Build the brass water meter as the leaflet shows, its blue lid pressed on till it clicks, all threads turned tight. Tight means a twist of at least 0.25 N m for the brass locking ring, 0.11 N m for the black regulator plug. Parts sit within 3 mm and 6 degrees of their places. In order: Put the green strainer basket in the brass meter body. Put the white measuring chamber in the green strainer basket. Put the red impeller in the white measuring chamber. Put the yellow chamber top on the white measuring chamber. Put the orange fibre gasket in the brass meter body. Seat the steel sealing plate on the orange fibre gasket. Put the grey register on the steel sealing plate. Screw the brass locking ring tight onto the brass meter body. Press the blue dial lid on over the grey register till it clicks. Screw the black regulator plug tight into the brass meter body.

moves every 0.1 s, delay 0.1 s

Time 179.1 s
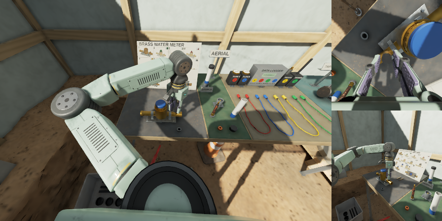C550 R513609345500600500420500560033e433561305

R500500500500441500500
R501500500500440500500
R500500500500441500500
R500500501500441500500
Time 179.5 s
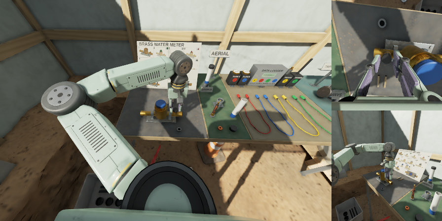C550 R513609345500600500401500484033e433555303

R500500501500440500500
R500500500500441500500
R500500500501440500500e501492497
R500500500501440500500
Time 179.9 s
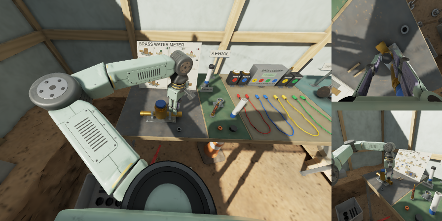C550 R513609345500600500445500417033e434547301

R500500501500441499500e499503500
R500499500500441500500e499501500
R500500500500439500500
R499500500500441500500e500500500
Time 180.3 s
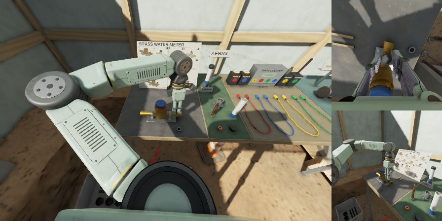C550 R513608345500600500526500403033e434547300

R499500500500441500500e499502500
R500500500500441500500e498508502
R500500500500440500500
R500500500500441500500e499497498
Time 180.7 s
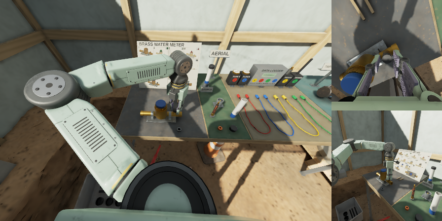C550 R513609345500600500589500455033e434547300

R499500500500440500500e499499499
R500500500500440500500e499504501
R500500500500441500500e499504501
R500500500500441500500e500498499
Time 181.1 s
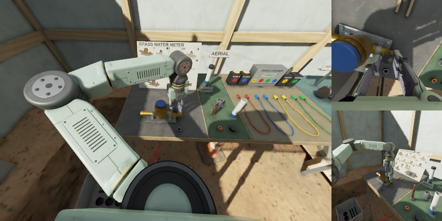C550 R513609345500600500589500545033e434547300

R500500500500440500500e499502500
R500500499500445500500e501499500
R500500500500455500500
R499500500500470500500
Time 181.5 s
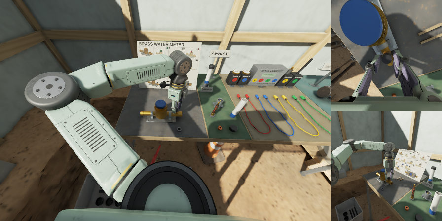C550 R513609345500600500531500595033e434545300

R500500500500485500500
hold
hold
R500500500500501500486
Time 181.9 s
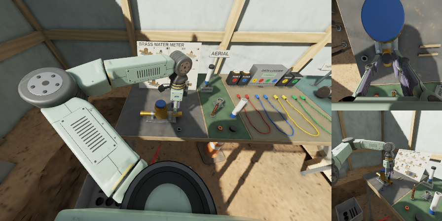C550 R513609345500600500511500599033e435544299

hold
R500500500500500500500
hold
hold
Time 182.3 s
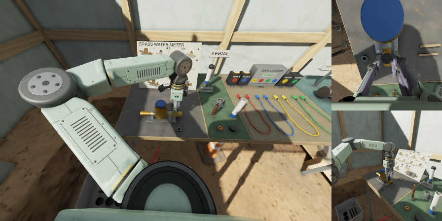C550 R513609345500600500511500599024e435544299

hold
R500500500500507500494
R500500500500520500500
R500500500500536500500
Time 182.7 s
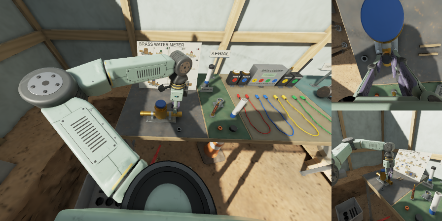C550 R513609345500600500514500599024e435544299

R500500500500548500500e497520506
R500500500500554500500
R500500500500556500500
R500500500500558500500
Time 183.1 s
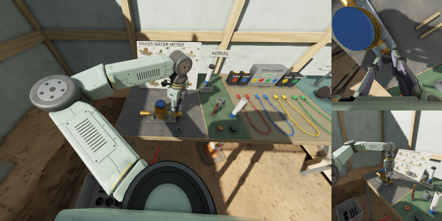C550 R513608345500600500575500566024e433552302

R500500500500558500500
R500500500500558500500
R500500500500559500500e500519506
R500500500500558500500
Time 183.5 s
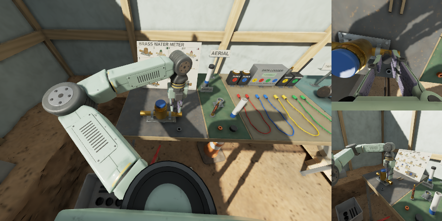C550 R513608345500600500600500501024e433557303

R500500500500557500500e500503501
R500500500500558500500e500496499
R500500499500558500500
R500500500500553500500
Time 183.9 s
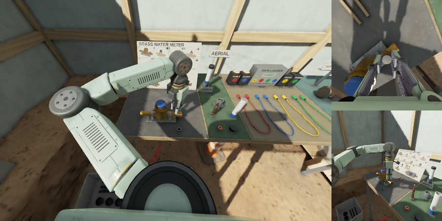C550 R513609345500600500561500421024e433561305

R500500500500544500500e500495499
R500500500500530500500
R500500500501516500500
hold
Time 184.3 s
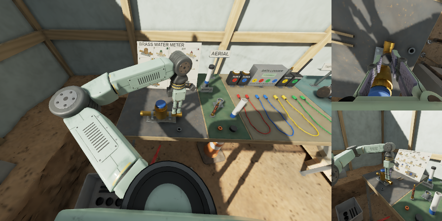C550 R513609345500600500516500401024e433560305

hold
R500500500500501500510
R500500500500501500509
hold
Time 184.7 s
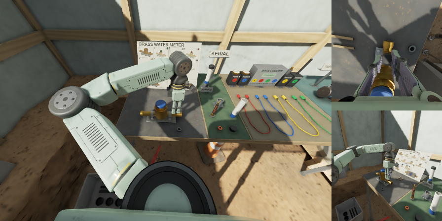C550 R513609345500600500511500401026e433561304

hold
hold
hold
R500493500
R500485500
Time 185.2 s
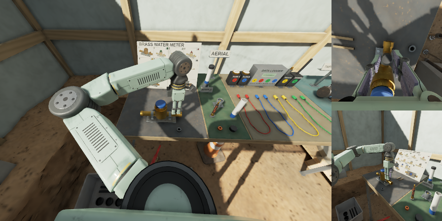C550 R513609345500600500510500401033e433561304

R500473500
R501465500
R500457500
R500455500500500500518
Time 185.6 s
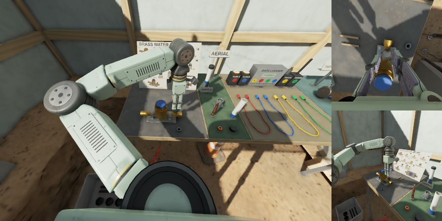C550 R513597345500600500510500401033e434556304

R500458500
R501466500
R500478500
R500486500
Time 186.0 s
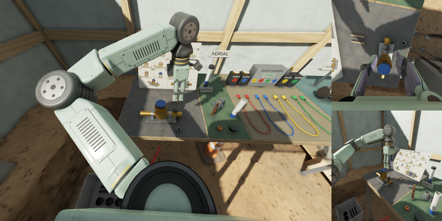C550 R513581345501600500510500401051e437548304

R500494501
hold
hold
hold
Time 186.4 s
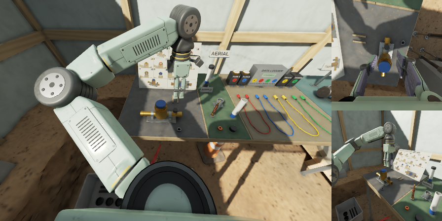C550 R513579345500600500510500401051e438546304

hold
hold
hold
hold
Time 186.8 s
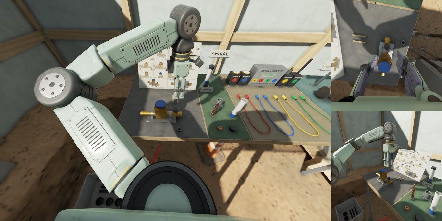C550 R513579345500600500510500401051e438546304

hold
hold
hold
hold
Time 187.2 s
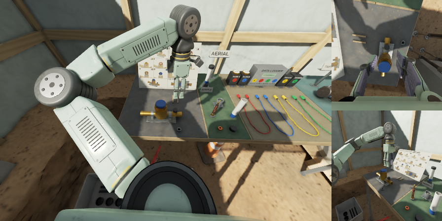C550 R513579345500600500510500401051e438546304

done
